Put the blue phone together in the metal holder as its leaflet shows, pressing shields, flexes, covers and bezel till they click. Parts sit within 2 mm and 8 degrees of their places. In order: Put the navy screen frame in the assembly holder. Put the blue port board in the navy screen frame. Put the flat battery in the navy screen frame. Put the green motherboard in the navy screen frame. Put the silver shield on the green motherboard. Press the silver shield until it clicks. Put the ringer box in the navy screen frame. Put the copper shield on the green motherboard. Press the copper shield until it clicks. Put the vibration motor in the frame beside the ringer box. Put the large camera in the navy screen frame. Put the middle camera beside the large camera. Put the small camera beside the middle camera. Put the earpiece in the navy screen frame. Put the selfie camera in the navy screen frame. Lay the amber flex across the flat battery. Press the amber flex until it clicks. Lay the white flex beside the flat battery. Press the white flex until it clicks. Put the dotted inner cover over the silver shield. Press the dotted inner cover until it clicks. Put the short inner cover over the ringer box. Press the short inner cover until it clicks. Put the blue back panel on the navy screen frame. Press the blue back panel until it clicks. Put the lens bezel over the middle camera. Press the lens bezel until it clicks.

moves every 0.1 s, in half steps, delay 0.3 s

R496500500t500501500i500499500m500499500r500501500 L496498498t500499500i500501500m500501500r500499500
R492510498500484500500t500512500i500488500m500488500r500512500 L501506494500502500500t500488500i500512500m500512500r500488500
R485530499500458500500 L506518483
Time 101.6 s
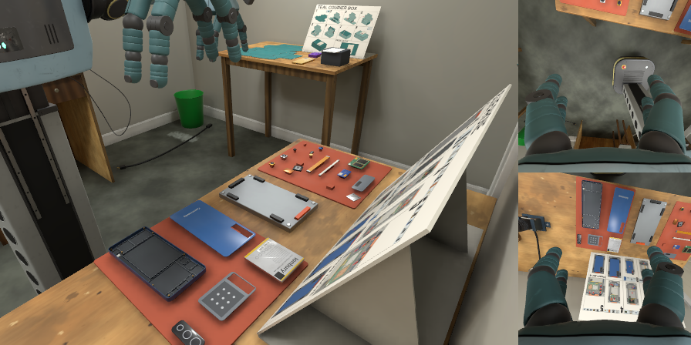C531 R481523351500600500552500585111t519434631i519566631m481566631r481434631e405482345 L480539458500600500448500414112t519566631i519434631m481434631r481566631e453503527

R475554497500426500500t500511500i500489500m500489500r500511500 L515538467502506501500t500489500i500511500m500511500r500489500
R469576496500396500500t500505501i500491502m500491502r500509502 L524558449503510504500t500489500i500511500m500511500r500489500
R462592495500376500500t500523500i500465499m500465499r500535499 L532580433505514504500t500489500i500511500m500511500r500489500
R460598496502364501500t500507501i500489501m500489501r500511501 L540600420505516504500t500489500i500511500m500511500r500489500
R457602497502360501500t500520498i500470496m500470496r500530496 L543614414503518504500t500489500i500511500m500511500r500489500
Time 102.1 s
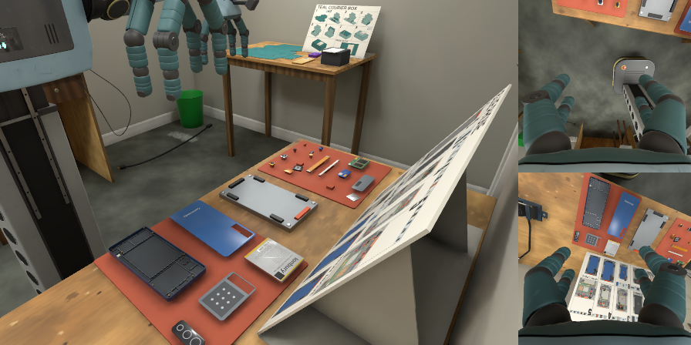C531 R479528351500600500530501596091t519447631i519554632m481554632r481446632e404483341 L482543455499600501447500416091t519553631i519446631m481446631r481554631e454502525

R459604498502358501500t500488499i500517498m500517498r500483498 L545622410503518504500t500489500i500511500m500511500r500489500
R457606497500358500500 L540620415503518504500t500489500i500511500m500511500r500489500
R457606497500358500500 L537612422501516503500t500488500i500511500m500511500r500489500
R457608497500358500500t500494499 L529594434501514503500t500488500i500512500m500512500r500488500
R459608498502358501500 L522574449499510502500t500488500i500512500m500512500r500488500
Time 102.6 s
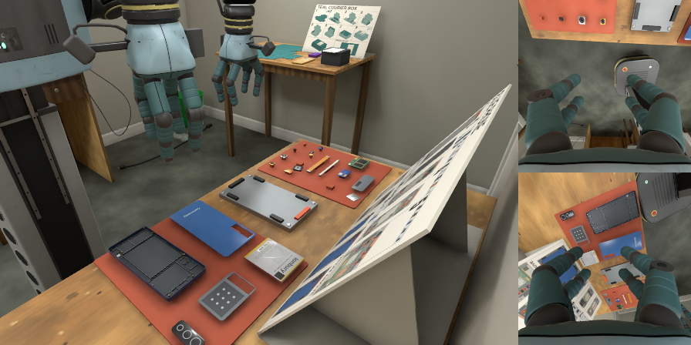C531 R472548350500600500442500581060t519459632i519535632m481535632r481465632e398490329 L490563439495600505438501422058t519536631i519461632m481461632r481539632e466495510

R459608498502358501500e483546476 L514550467t500494499i500512499m500512499r500488499
R459610498500358500500 L507528481498504499500t500495499i500506499m500506499r500494499
R457610497500358500500i500501500m500501500r500499500
R459610498500358500500 Lt500492498i500510497m500510497r500490497
R463602498500380500500 Lt500500501i500501500m500501500r500499500
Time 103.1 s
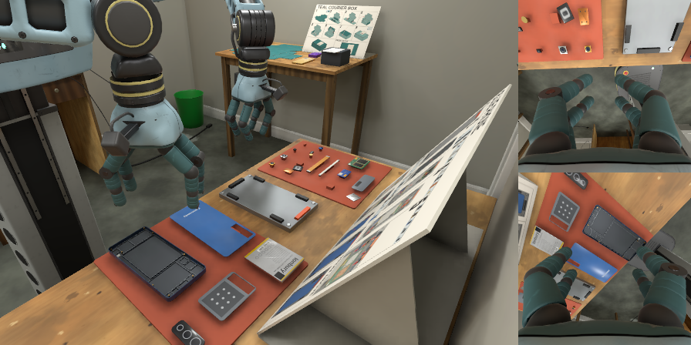C531 R463572349499600500401499489087t519448631i519551631m481551631r481449631e394502322 L496580428493600506432500427026t519520631i519478631m481478631r481522631e475498492

R475590497501414498500 Lt500493498i500513496m500513496r500487496
R483564499501450498500 Lt500503501i500498501m500498501r500502501
R491536500
R496514500500490500500 L497498501
hold
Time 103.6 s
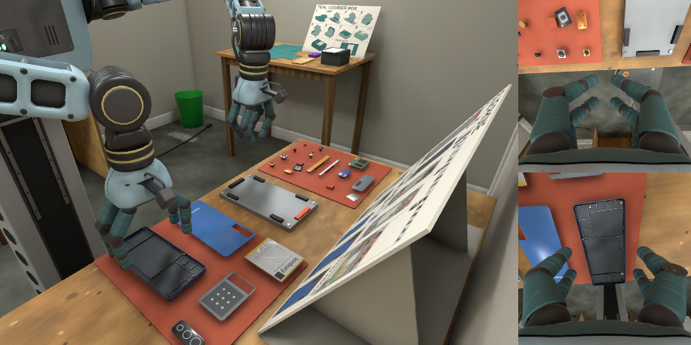C531 R458590349500600500432500427087t519448631i519552631m481552631r481448631e392509319 L496580428494600506431500427013t519515630i519486629m481486629r481514629e475498492

hold
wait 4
R496498500 L496496500
hold
hold
hold
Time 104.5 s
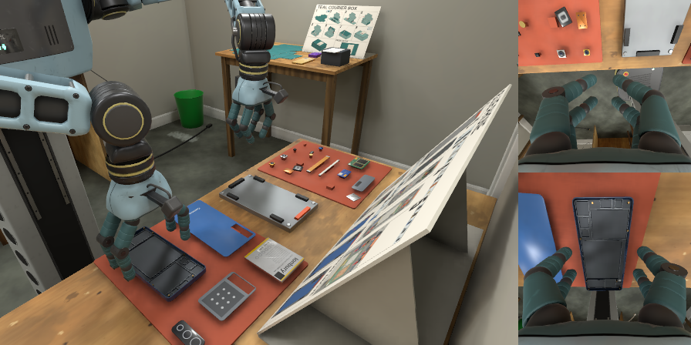C531 R457593349500600500438500422087t519448631i519552631m481552631r481448631e392512319 L496580428494600506431500427021t519518631i519482631m481482631r481518631e475498492

R497500501
R499510502
R499520502501500498500
R499528502
R499528502
R499522502
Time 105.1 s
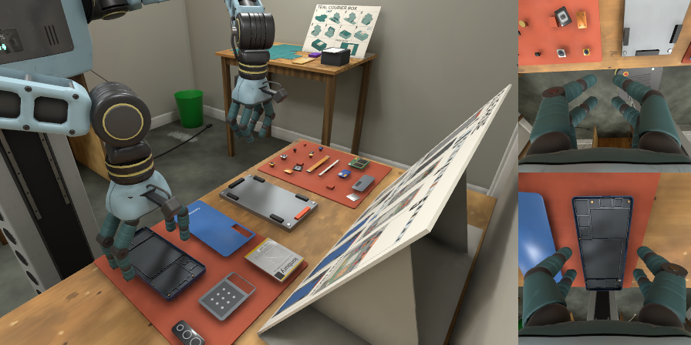C531 R457594349500600500437500422087t519448631i519552631m481552631r481448631e392512319 L495580428494600506431500427021t519518631i519482631m481482631r481518631e475498492

hold
hold
hold
hold
Rt500505500i500496500m500496500r500504500
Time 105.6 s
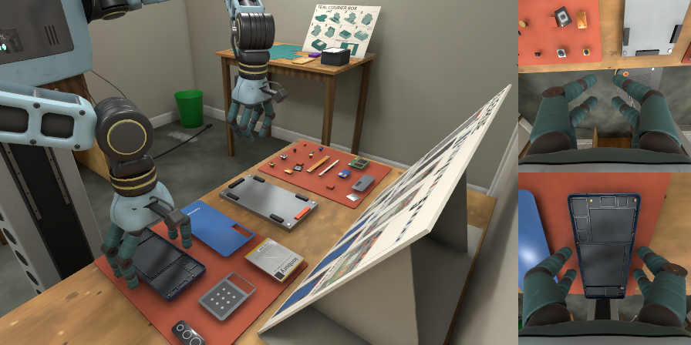C531 R457599349500600500438500422087t519448631i519552631m481552631r481448631e392514320 L495580428494600506431500427021t519518631i519482631m481482631r481518631e475498492

hold
Rt500505500i500496500m500496500r500504500
Rt500505500i500495500m500496500r500504500
Rt500505500i500495500m500495500r500505500
Rt500505500
Rt500501500i500495500m500495500r500505500
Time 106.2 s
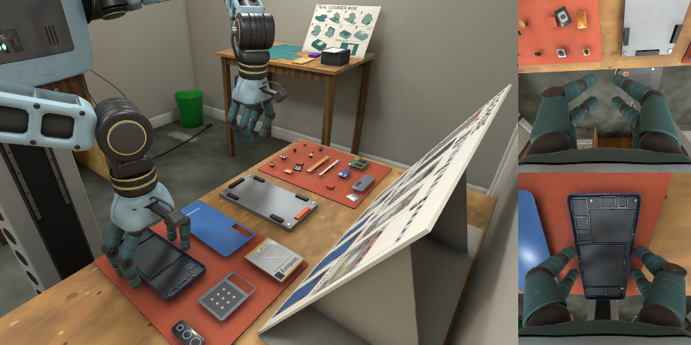C531 R457599349500600500438500422078t519454631i519548631m481548631r481452631e392514320 L495580428494600506431500427021t519518631i519482631m481482631r481518631e475498492

Ri500501500m500501500r500505500
Rt500501500i500499500m500499500r500501500
Rt500506500i500492500m500492500r500507500
Rt500510500i500484500m500484500r500513500
Rt500513499i500480499m500480499r500518499
R498498499
R498492499i500482499m500482499
R498484499
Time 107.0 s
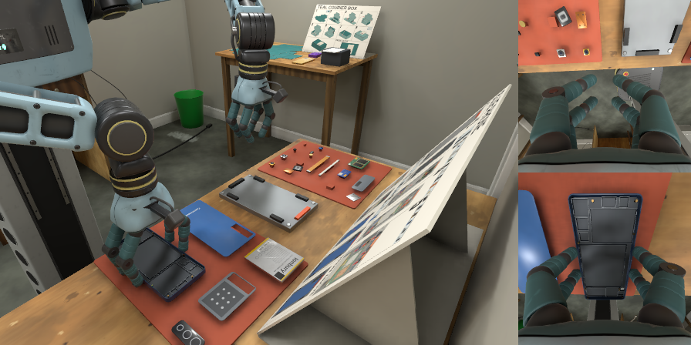C531 R457599349500600500438500422070t519457631i519544631m481544631r481457631e392514320 L495580428494600506431500427021t519518631i519482631m481482631r481518631e475498492

R497478501
R497476501
hold
R497490501
hold
hold
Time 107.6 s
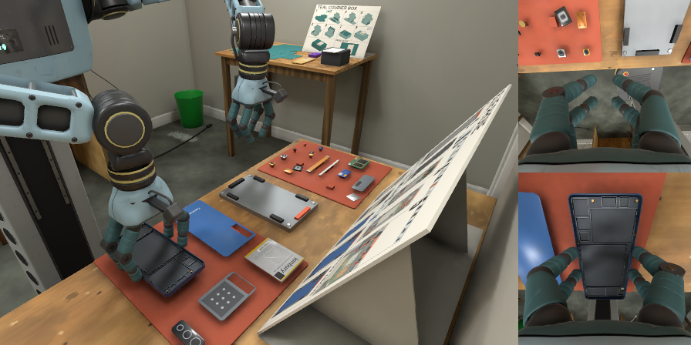C531 R458595349501600500438500422070t519458631i519544631m481544631r481457631e392513320 L495580428494600506431500427021t519518631i519482631m481482631r481518631e475498492

hold
R497482501
R494466508
R484460534500502500500
R472464564500504500500
R464476589500506500500
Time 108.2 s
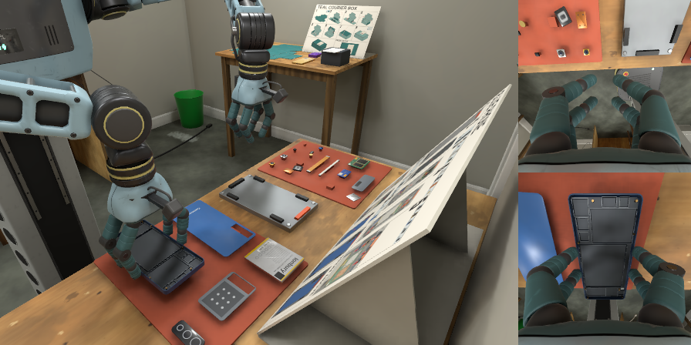C531 R457594349500600500438500422070t519458631i519544631m481544631r481457631e392513319 L495580428494600506431500427021t519518631i519482631m481482631r481518631e475498492

R460486598500506500500
R464496589501506503500e524492520
R470500572
R480502546
hold
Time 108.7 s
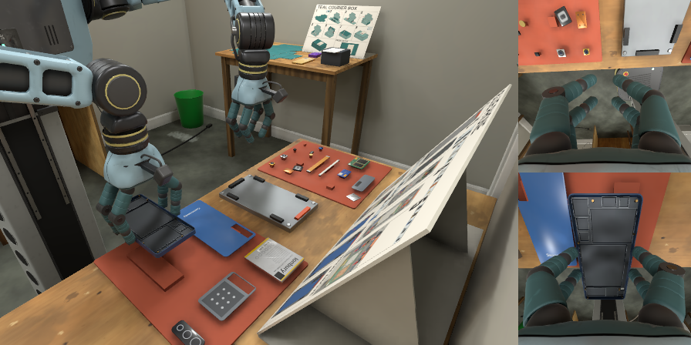C531 R452589365501600500435500424070t519458631i519544631m481544631r481457631e393509321 L495580428494600506431500427021t519518631i519482631m481482631r481518631e475498492

hold
hold
hold
hold
B502502500
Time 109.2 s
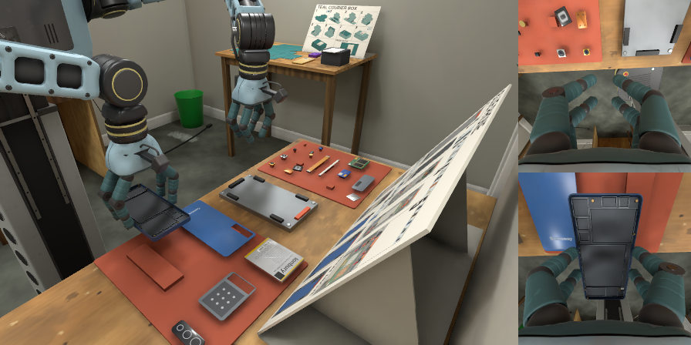C531 R449589370499600500434500425070t519458631i519544631m481544631r481457631e395509323 L495580428494600506431500427021t519518631i519482631m481482631r481518631e475498492

B510507502
B521514503
R504500500500500500500 B531521505
R506502501 B539527506
B545532507
B548535508
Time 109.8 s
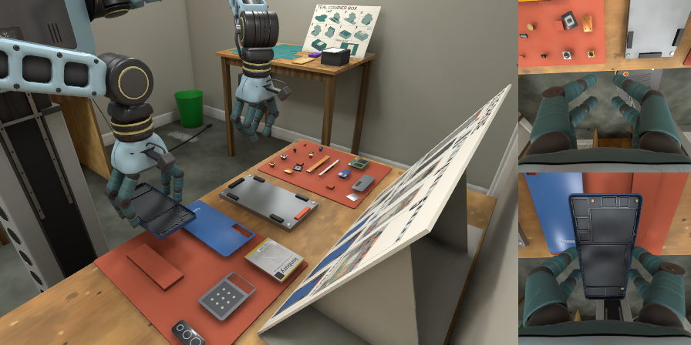C531 R454588371500600500435500424070t519458631i519544631m481544631r481457631e401509323 L499579428494600506432500427021t519518631i519482631m481482631r481518631e480498493

B549535508
B548534508
B544531507
B538526506
B530520505
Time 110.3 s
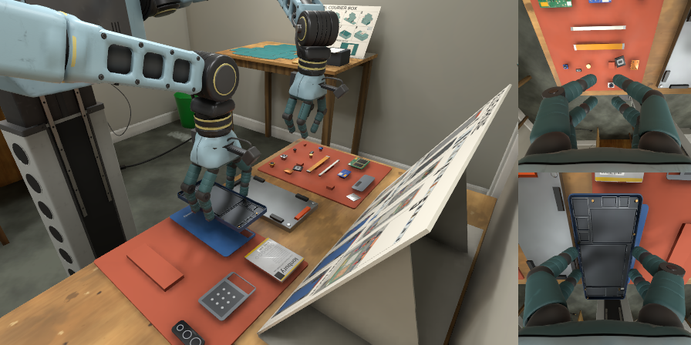C531 R486589376500600500437500423070t519458631i519544631m481544631r481457631e433509326 L530580435493600506434500425021t519518631i519482631m481482631r481518631e507498498

B520514503
B509507502
hold
hold
hold
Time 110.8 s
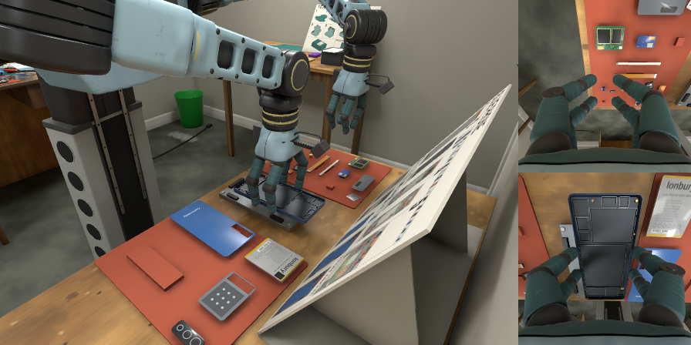C531 R510589380499600500438500421070t519458631i519544631m481544631r481457631e458508329 L553580440493600506435500424021t519518631i519482631m481482631r481518631e529498503

hold
hold
hold
hold
hold
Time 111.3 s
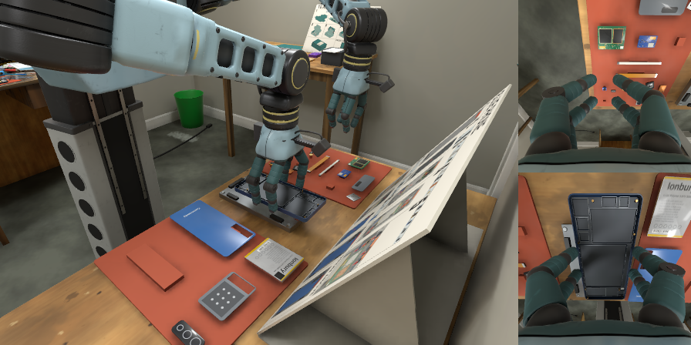C531 R510589380500600500438500421070t519458631i519544631m481544631r481457631e458509329 L553580440493600506435500424021t519518631i519482631m481482631r481518631e529498503

hold
hold
R492494512
R484490528500502500500
R472498555500504500500
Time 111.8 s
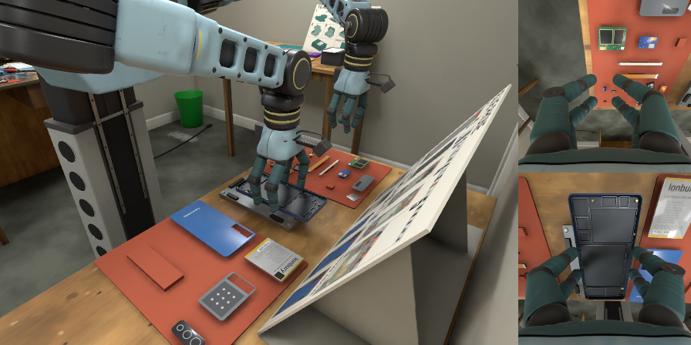C531 R510589380500600500438500421070t519458631i519544631m481544631r481457631e458508329 L553580440493600506435500424021t519518631i519482631m481482631r481518631e529498503

R463510573
R467528564500504500500
R477538544
R487532523
hold
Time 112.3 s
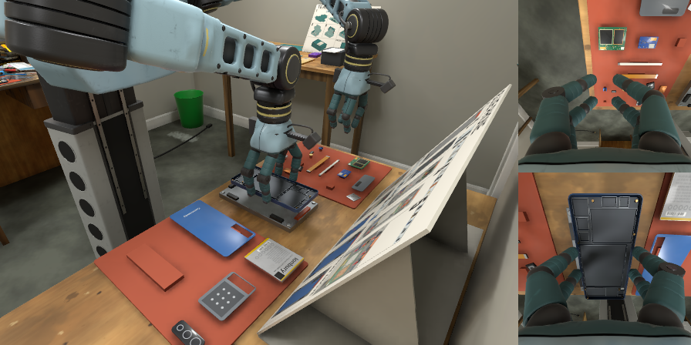C531 R506589388500600500437500422070t519458631i519544631m481544631r481457631e460508331 L553580440493600506435500424021t519518631i519482631m481482631r481518631e529498503

hold
hold
hold
R498512499
R498522499
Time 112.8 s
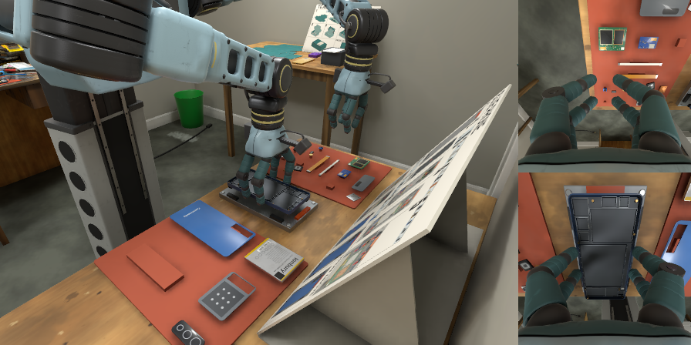C531 R504594393500600500436500423070t519458631i519544631m481544631r481457631e463511334 L553580440493600506435500424021t519518631i519482631m481482631r481518631e529498503

R498526499
R496522498
R496514498
hold
hold
hold
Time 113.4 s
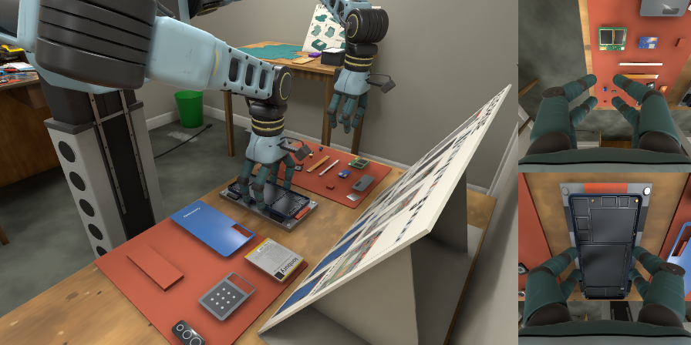C531 R504598393500600500436500423070t519458631i519544631m481544631r481457631e463514335 L553580440493600506435500424021t519518631i519482631m481482631r481518631e529498503

hold
R498502499t500509500i500486500m500486500r500513500
Rt500503500i500495500m500495500r500504500
Rt500499500i500501500m500501500r500499500
Rt500497500i500503500m500503500r500497500
Rt500495500i500505500m500505500r500495500
Rt500494500i500505500m500505500r500494500
Rt500496500i500505500
Rt500497500i500504500m500503500r500496500
R497498501t500499500m500503500
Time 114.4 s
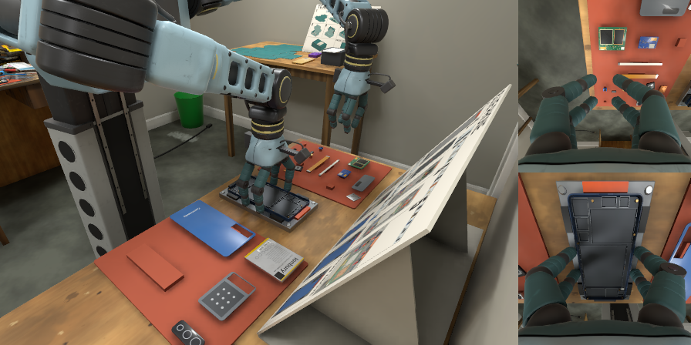C531 R504599393500600500436500423078t519454631i519548631m481548631r481454631e463514335 L553580440493600506435500424021t519518631i519482631m481482631r481518631e529498503

R497490501
R498480499t500501500i500499500m500499500
R498472499t500505501i500493501m500493501r500507501
R496470498t500510501i500486501m500485501r500514501
R496476500t500502500i500498500m500498500r500503500
Rt500496499m500503499r500497499
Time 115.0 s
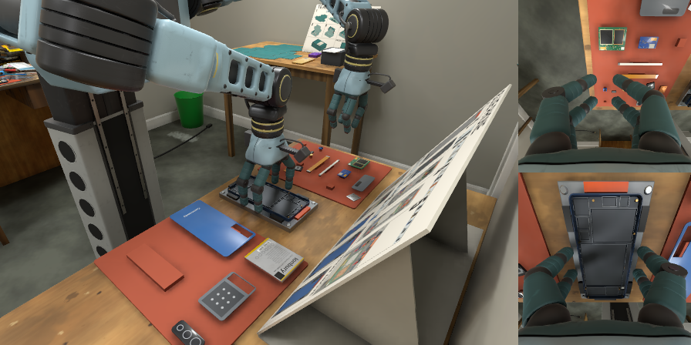C531 R504597393500600500436500423085t519451631i519552631m481551631r481449631e463513335 L553580440493600506435500424021t519518631i519482631m481482631r481518631e529498503

Rr500493499
Rt500496500
hold
hold
R500484491t500506500i500495500m500495500r500504500 L492504485
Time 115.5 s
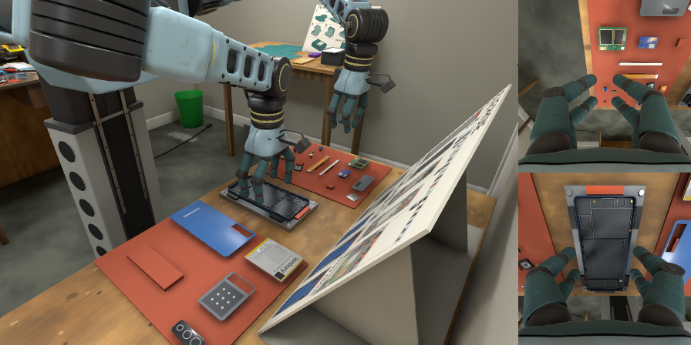C531 R504594393500600500436500423079t519452631i519547632m481547631r481453631e463511334 L553580440493600506435500424021t519518631i519482631m481482631r481518631e529498503

R501470479501496498500t500510500i500491500r500510500 L488510465
R502462444501482498500t500505500i500496500r500504500 L480520440
R501464405500464500500t500505500i500496500m500495500r500504500 L475530417
R486464371498430499500t500503500i500497500m500495500r500504500 L470542404
R466464353500400500500t500501500i500499500m500498500r500502500 L468548403
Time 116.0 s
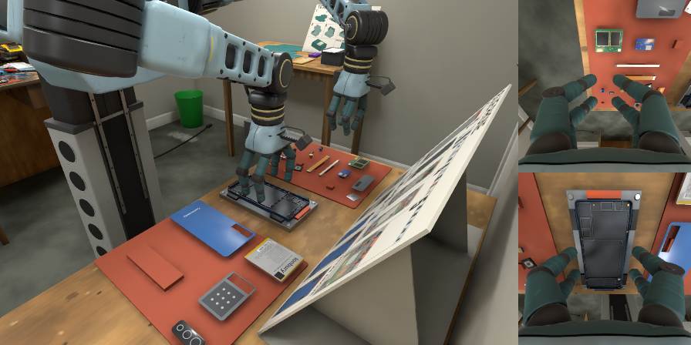C531 R505591391500600500437500422069t519457631i519543632m481545631r481456631e462510333 L552581437493600506435500424021t519518631i519482631m481482631r481518631e530498501

R445470345500376500500t500505500i500492500m500492500r500508500e382472417 L473550425
R429478347500366500500t500502500i500497500m500497500r500503500e370480425 L481546451
R421490350498362499500t500507499i500491499m500490499r500509499e364486436 L490532475
R416500354498362499500t500499500i500502500m500501500r500498500 L494518490
R419512362497378501500t500498500
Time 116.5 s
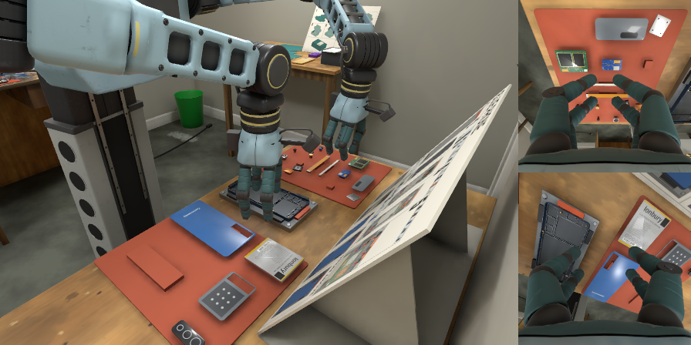C531 R499584362501600501498501400059t519462631i519537632m481538631r481463631e441504317 L547591420493600506435500424021t519518631i519482631m481482631r481518631e533503484

R422524375499400502500i500504500
R436530397499430502500
R452530424499458502500
R470522455499478502500m500501500
R483512479
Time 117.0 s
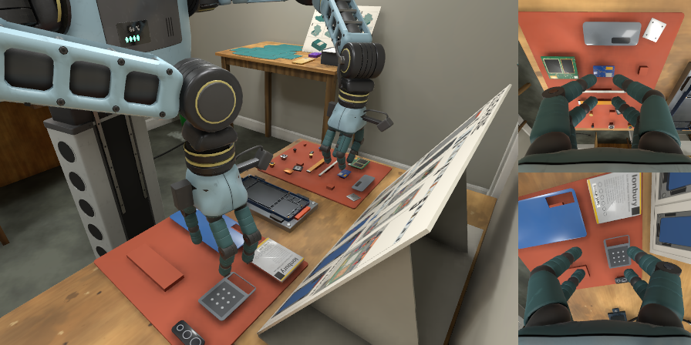C531 R484586336501600501568501427061t519461631i519539631m481538631r481461631e416505309 L547593418493600506435500424021t519518631i519482631m481482631r481518631e533503482

R493504492
hold
R497498501498500499500
hold
R499498502
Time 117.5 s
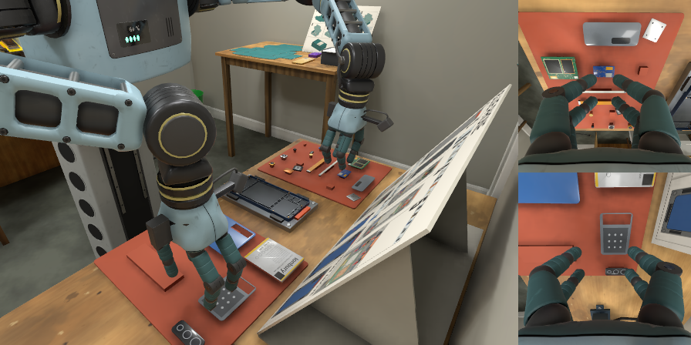C531 R480589330500600501575501434061t519461631i519539631m481539631r481461631e412506308 L547593418493600506435500424021t519518631i519482631m481482631r481518631e533503482

hold
hold
L501500503
R501500503
hold
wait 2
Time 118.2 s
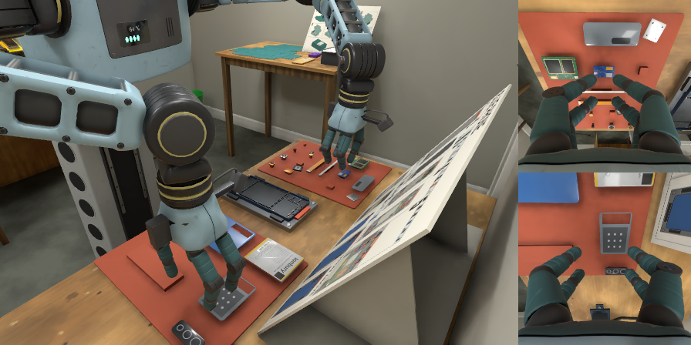C531 R480589330500600501575500434061t519461631i519539631m481539631r481461631e412506308 L547593418493600506435500424021t519518631i519482631m481482631r481518631e533504482

hold
L496510503
L496520505500498500500
L496528505
L496528503
L496522503
hold
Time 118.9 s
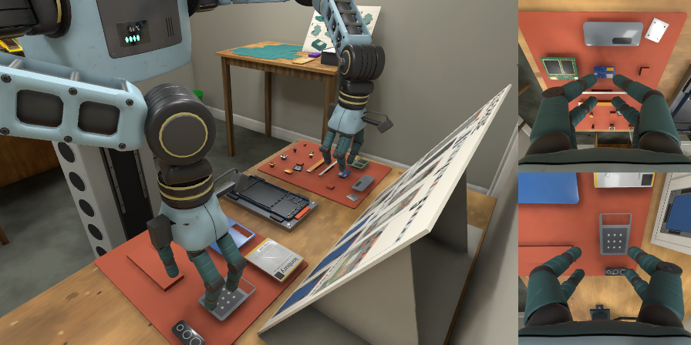C531 R480589330500600501575500434061t519461631i519539631m481539631r481461631e412506308 L547594419493600506435500424021t519518631i519482631m481482631r481518631e533504482

hold
hold
Lt500495500i500504500m500504500r500496500
hold
hold
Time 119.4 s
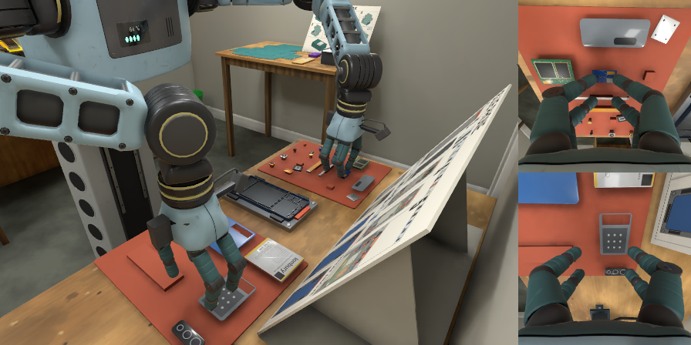C531 R480589330500600501575500434061t519461631i519539631m481539631r481461631e412506308 L546598419493600506436500423021t519518631i519482631m481482631r481518631e534506481

Li500499500m500504500r500496500
Lt500501500m500504500r500496500
hold
Lt500501500m500504500r500496500
Lm500504500r500496500
Lm500504500r500496500
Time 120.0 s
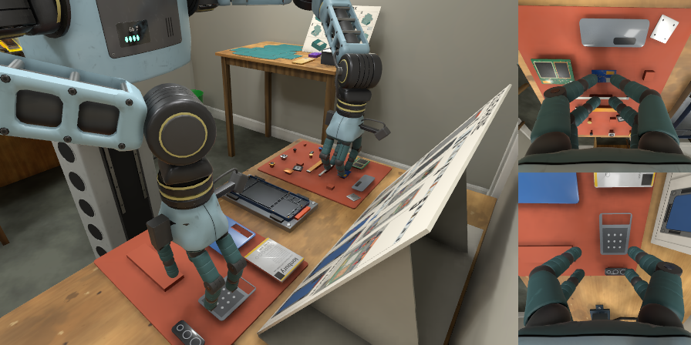C531 R480589330500600501575500434061t519461631i519539631m481539631r481461631e412506308 L546598419493600506436500423016t519515631i519483631m481487631r481513631e534506481

Lm500504500r500496500
Lm500504500r500496500
Lm500502500r500498500
Lt500497499i500504499m500504498r500496498
Lt500496498i500506498m500505497r500495497
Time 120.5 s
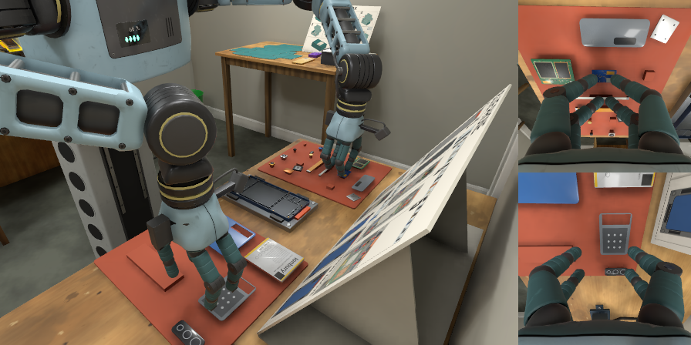C531 R480589330500600501575500434061t519461631i519539631m481539631r481461631e412506308 L546598419493600506436500423016t519515631i519483631m481493631r481507631e534506481

L499500502
L499492502t500496499
L499486502
L499478502
L499476502
hold
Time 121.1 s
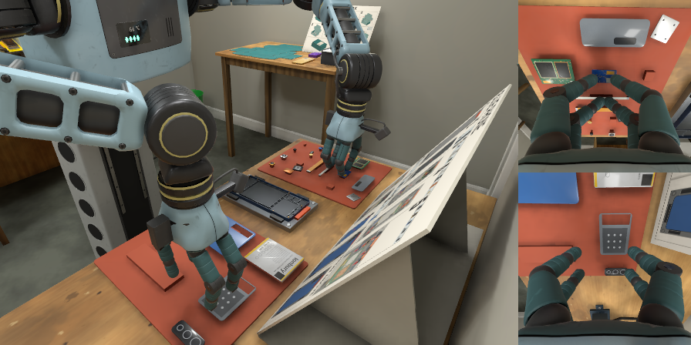C531 R480589330500600501575500434061t519461631i519539631m481539631r481461631e412506308 L546598419493600506436500423016t519515631i519483631m481494630r481506630e534506481

L497490501
hold
hold
hold
L497482501
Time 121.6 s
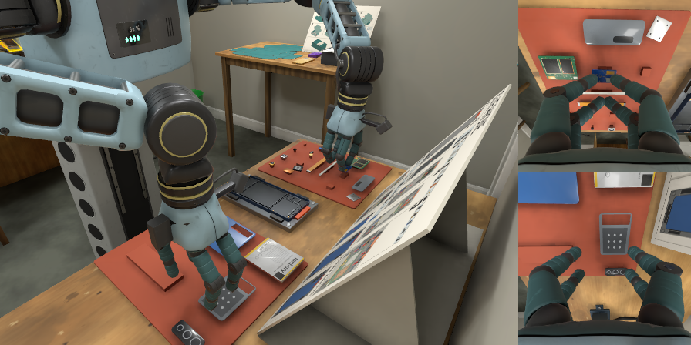C531 R480589330500600501575500434061t519461631i519539631m481539631r481461631e412506308 L546595419493600506436500423016t519515631i519483631m481494630r481506630e533504482

L489468499
L459462494502500496500
L424466488503500495500
L389476483503500493500
L366482479504500491500e497472465
L355488475504500491500e495474449
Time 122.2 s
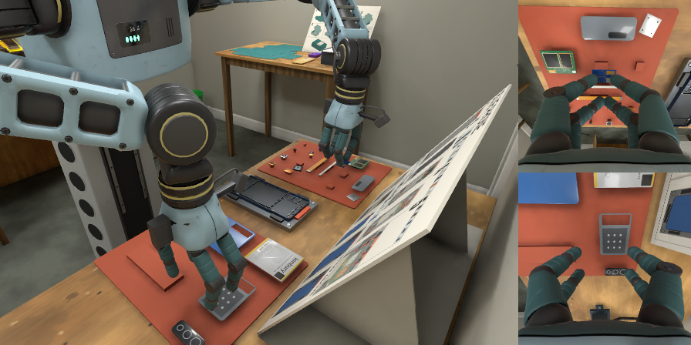C531 R480589330500600501575500434061t519461631i519539631m481539631r481461631e412506308 L542590418495600506436501423016t519515631i519483631m481494630r481506630e533501483

L348494475504500491500e492478432
L346500475503500493500
L347506476505500494500
L356510478505500494500
L370516480503502493500
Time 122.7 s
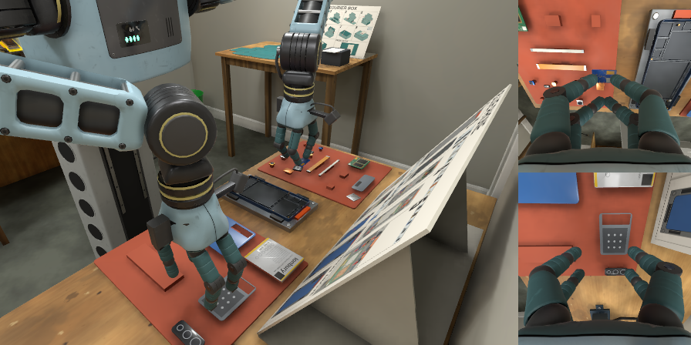C531 R480589330500600501575500434061t519461631i519539631m481539631r481461631e412507308 L514588413502600509436508423016t519515631i519483631m481494630r481506630e532496473

L405526486
L440532491501500498500
L470526497
hold
hold
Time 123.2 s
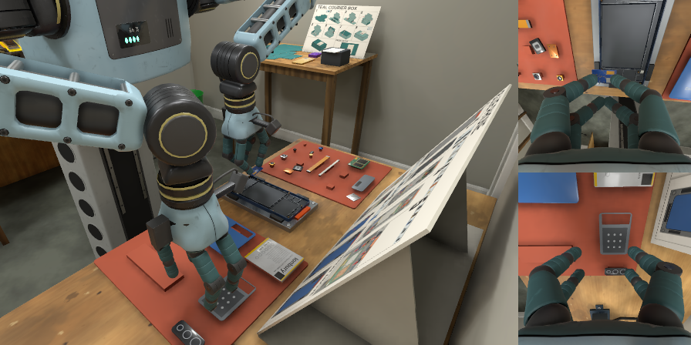C531 R480589330500600501575500434061t519461631i519539631m481539631r481461631e412507308 L491591409506599512436513424016t519515631i519483631m481494630r481506630e528499456

hold
hold
L498508504
L497514505
L497518505
L498516504
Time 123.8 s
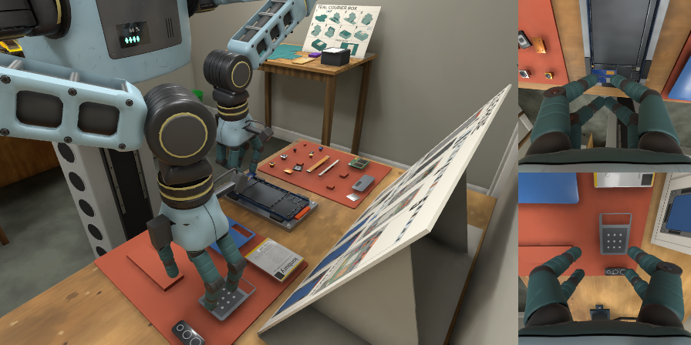C531 R480589330500600501575500434061t519461631i519539631m481539631r481461631e412507308 L490593409506599512437513424016t519515631i519483631m481494630r481506630e528500454

hold
L499506502498500499500
L499502502
hold
hold
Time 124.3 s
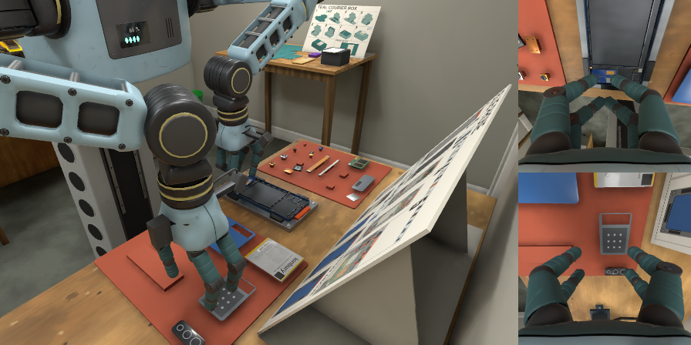C531 R480589330500600501575500434061t519461631i519539631m481539631r481461631e412507308 L490596409505599512437513424016t519515631i519483631m481494630r481506630e527502454

hold
Lt500498499i500504499m500500499r500500499
Lt500501500i500501500m500493501r500507501
Lt500503500i500498500m500488501r500511501
Lt500504500r500511501
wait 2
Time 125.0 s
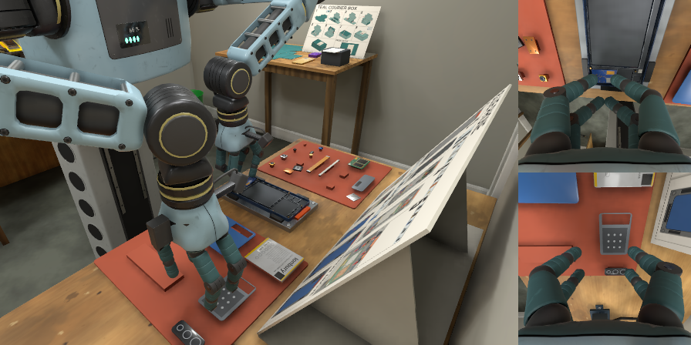C531 R480589330500600501575500434061t519461631i519539631m481539631r481461631e412507308 L490596409506599511437512424016t519516631i519483631m481491630r481509630e528502454

hold
L499498502
L499490502
L499480502
L499472502
L499470502
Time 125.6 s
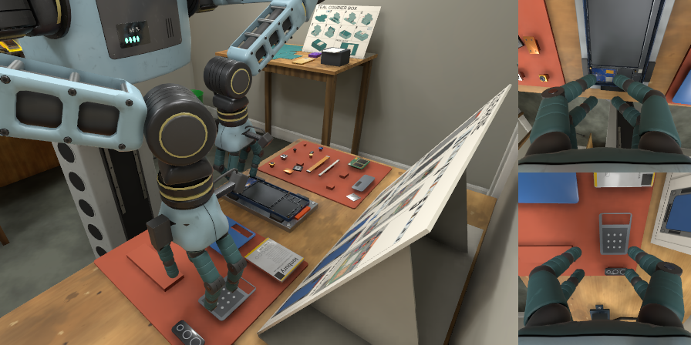C531 R480589330500600501575500434061t519461631i519539631m481539631r481461631e412507308 L490596409506599511437512424022t519519631i519481631m481482631r481519631e528502454

hold
L498488504
hold
hold
hold
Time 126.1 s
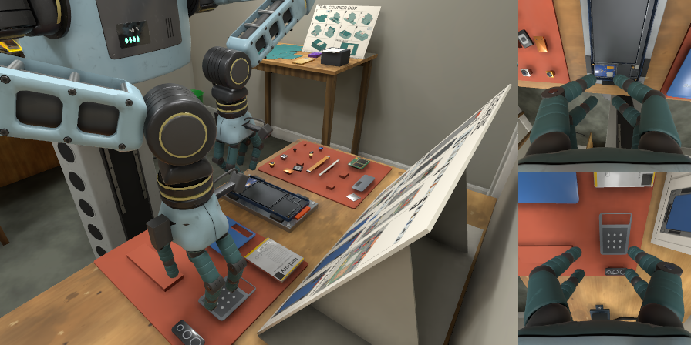C531 R480589330500600501575500434061t519461631i519539631m481539631r481461631e412507308 L490592409506599511437512424022t519519631i519481631m481482631r481519631e528499455

R505482503 L505486503500498500500t500502500i500498500m500498500r500502500
R517468506 L516474508500490500500
R549458512 L549470519497472501500
R581460525 L583476530495452502500
R610476552 L618484540495430502500e525488605
R619496581 L643488548493416501500e519488618
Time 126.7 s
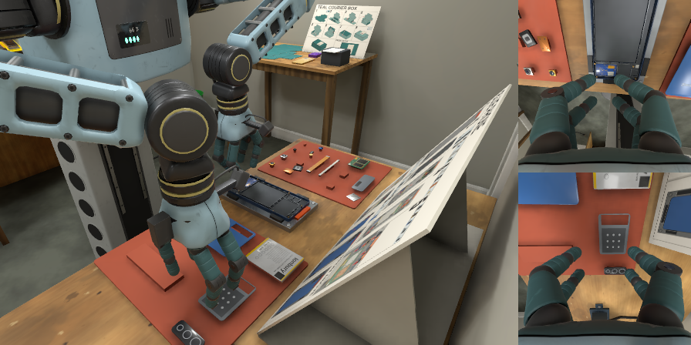C531 R481587330500600501575500434061t519461631i519539631m481539631r481461631e412506308 L490590409506599511438512423024t519521631i519480631m481480631r481520631e528498456

R603518600 L654492553494410499500
R578536601498500499500 L658494555494406499500
R545546577 L658496555493406497500
R521552545 L660500556493404497500
R506540520 L660506556494404495500
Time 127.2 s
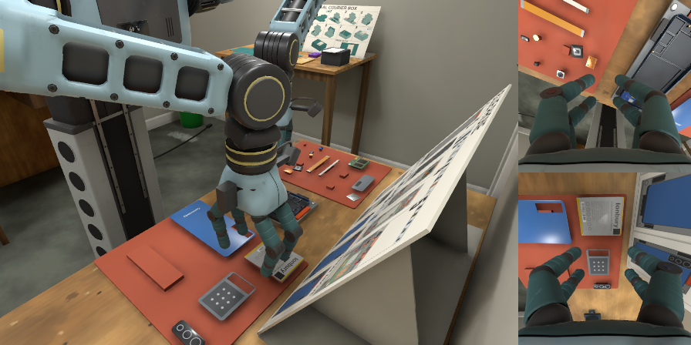C531 R500584340499600500575501434061t519461631i519539631m481539631r481461631e433505313 L513587416500600509477508403026t519521631i519479631m481480631r481521631e532496476

L659508553494406495500
L647510550496412494500
L633512546496420494500e501514507
L606510537498436495500
L580508527498452495500
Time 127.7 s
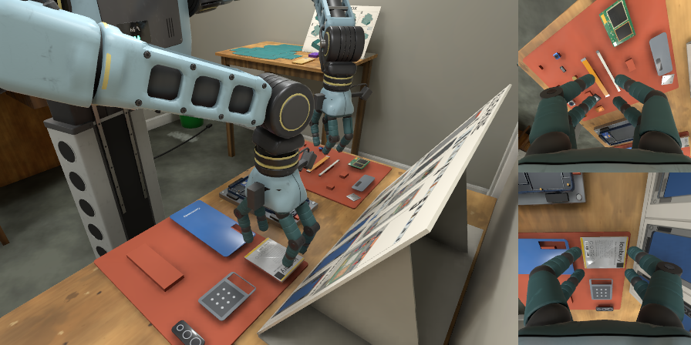C531 R506592349499600500575500434061t519461631i519539631m481539631r481461631e443509317 L544587426497600502541504409026t519521631i519479631m481480631r481521631e532498492

L548504516500470496500
hold
hold
hold
hold
